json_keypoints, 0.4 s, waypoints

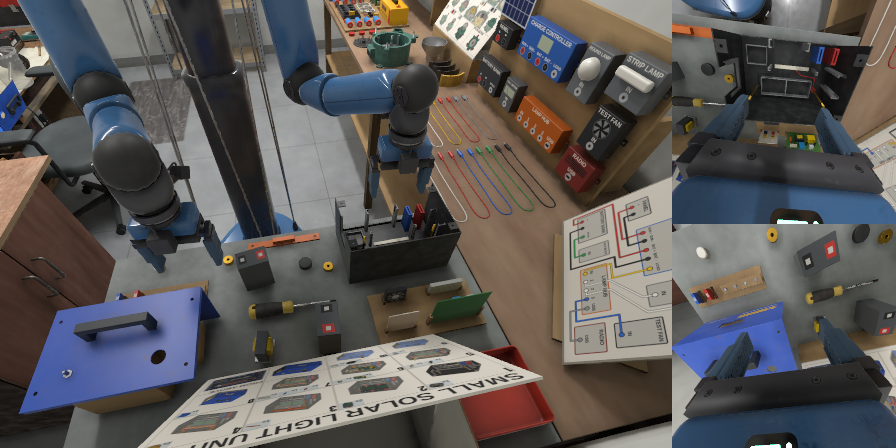R 531 25 232, 0 0 -100, 0 100 0, 94. L 396 442 232, 0 0 -100, 0 100 0, 94. Base. Camera 896 259 726, -64 6 -76, 11 99 -1
{"right": {"points": [531.1, 24.7, 351.6, 531.1, -32.2, 231.6, 531.1, 81.8, 231.6]}, "left": {"points": [395.5, 442.4, 351.8, 395.5, 499.4, 231.8, 395.5, 385.4, 231.7]}, "base": [0.0, 0.0, 0.000]}

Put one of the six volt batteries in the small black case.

{"right": {"points": [531.2, 25.0, 351.4, 531.2, -32.1, 231.4, 531.2, 81.9, 231.3]}, "left": {"points": [395.6, 442.6, 351.4, 395.6, 499.6, 231.4, 395.6, 385.6, 231.4]}, "base": [15.6, 103.6, 0.036]}
